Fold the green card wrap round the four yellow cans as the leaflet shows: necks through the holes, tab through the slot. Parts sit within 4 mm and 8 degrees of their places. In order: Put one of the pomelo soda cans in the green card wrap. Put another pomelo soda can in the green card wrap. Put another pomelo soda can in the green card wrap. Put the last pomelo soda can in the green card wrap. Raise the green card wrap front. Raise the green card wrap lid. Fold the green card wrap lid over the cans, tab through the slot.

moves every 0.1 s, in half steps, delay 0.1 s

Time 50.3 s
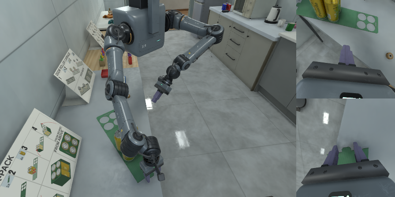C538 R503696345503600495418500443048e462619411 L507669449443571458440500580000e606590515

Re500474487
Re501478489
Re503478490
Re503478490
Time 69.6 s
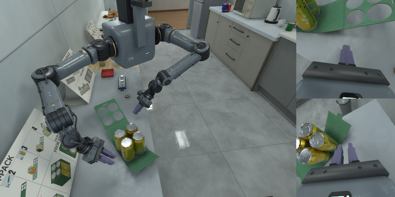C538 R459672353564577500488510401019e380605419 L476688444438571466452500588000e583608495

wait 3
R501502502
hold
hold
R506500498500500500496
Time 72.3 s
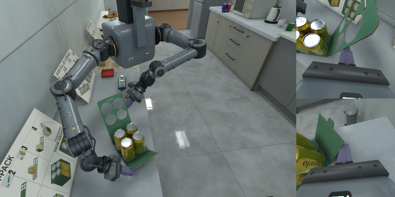C538 R480688347576565506508500400000e399617411 L465660425437564457444500583000e575600489

R475486542 L544430436
R475496542 L549442429
R476502538 L554462423
R483506531 L556486419
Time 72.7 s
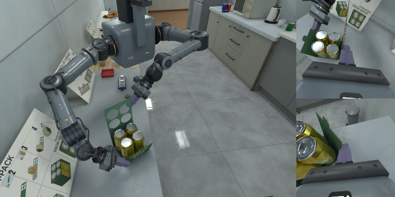C538 R474684355576564506507500400000e387613416 L475645411437564457444500583000e576590490

R492504519 L556510419
R498502507 L553530424
L546548435
L537558446
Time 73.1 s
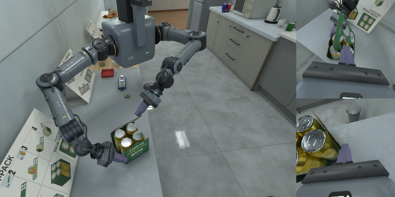C538 R471684359576564506508500400000e382612419 L487646394437565457444499583000e571591487

L525562463
L517560479
L508540491
L505518496
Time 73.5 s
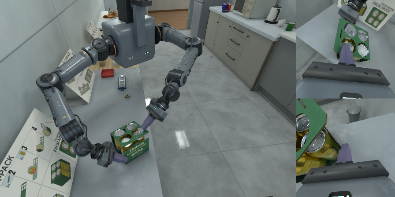C538 R472684359576564506508500400000e382612419 L493659385436564457444500583000e567598484

L502506499
hold
hold
hold
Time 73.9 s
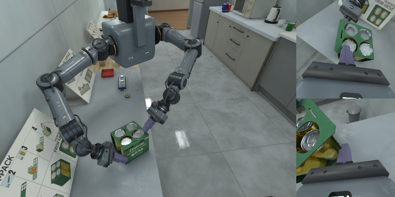C538 R472684359576564506508500400000e382612419 L493661385437564457444500583000e566600484

hold
hold
L501502502
L502502503
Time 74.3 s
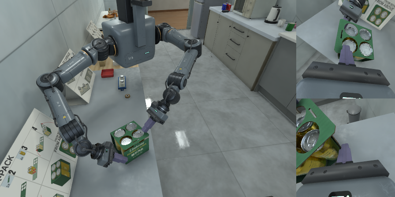C538 R472684359576564506508500400000e382612419 L493661385437564457444500583000e566600484

hold
hold
hold
R500500503 L498506501
R498500504 L498510501
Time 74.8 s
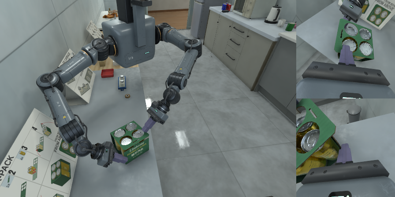C538 R472684359576564506508500400000e382612419 L494662385437564457444500583000e567600484

L498508501
hold
hold
L498504501
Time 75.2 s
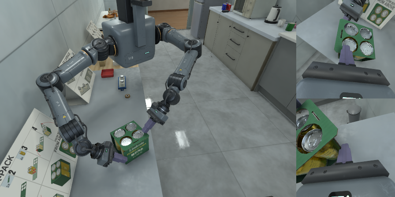C538 R471684359576564506508500400000e382612419 L493663385437564457444500583000e566601484

L500508500
L500512500
L500514500
L500510500
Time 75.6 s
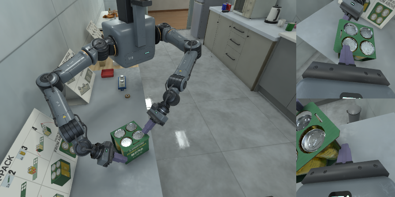C538 R471684359576564506508500400000e382612419 L493665385437564457444500583000e566601484

hold
hold
L501508502
L501514502
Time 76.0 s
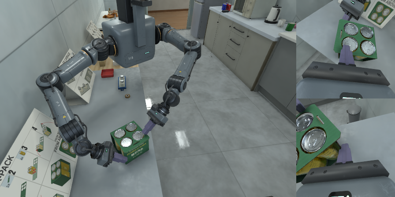C538 R471684359576564506508500400000e382612419 L493666385437564457444500583000e566602484

L500514500
L500510500
hold
hold
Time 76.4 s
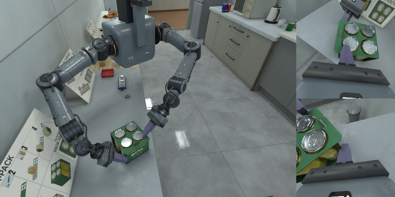C538 R471684359576564506508500400000e382612419 L493668384437564457444500583000e565603484

hold
R503496490 L502490506
R501490479 L509472511
R485474477 L523456520
R463460481500500500540 L537454532500500500540
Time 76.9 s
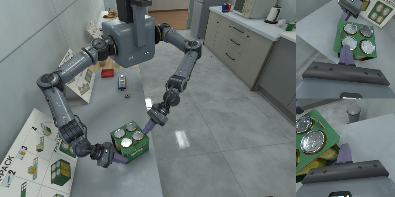C538 R472684358576564506508500400000e384612418 L494666386437564457444500583000e567602485

R449456486500500500540 L539454541500500500540
R449456489500500500540 L537456542500500500540
R453458488500500500540 L536456538500500500540
R460462488500500500540 L534460532500500500540
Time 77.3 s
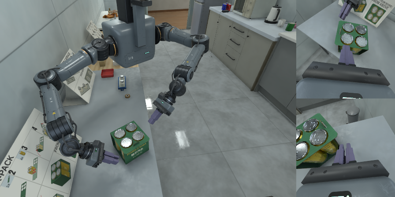C538 R462674354576564506508500400016e380608419 L503655394437564456443500582000e579595492

R474476492500500500540 L523476523501500502540
R489490499500498500540 L509490511501500502540
R497498500500498500535 L502496503500502500540
L502498499500502500536
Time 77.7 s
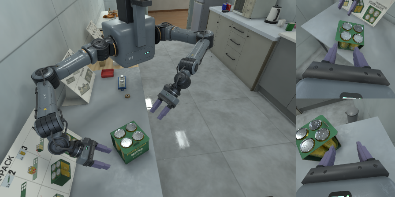C538 R456668352576564506508500400074e379606420 L508649399437564456443500582058e586592497

R500500500
hold
L498500501
hold
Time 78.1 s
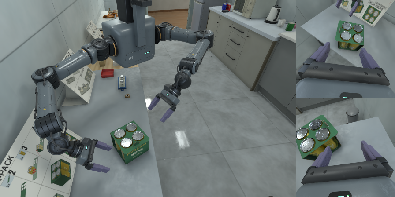C538 R456668352576564506508500400094e379606420 L508649399437564457443500582094e585592497

hold
hold
hold
hold
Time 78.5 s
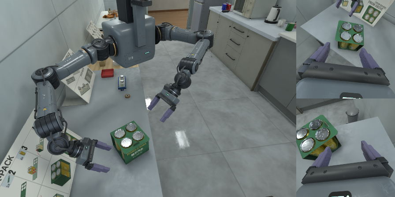C538 R456668352576564506508500400094e379606420 L508649399437564457443500582094e585592497

hold
hold
hold
hold
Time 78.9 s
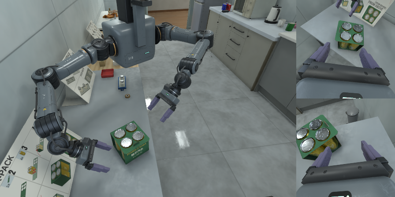C538 R456668352576564506508500400094e379606420 L508649399437564457443500582094e585592497

done
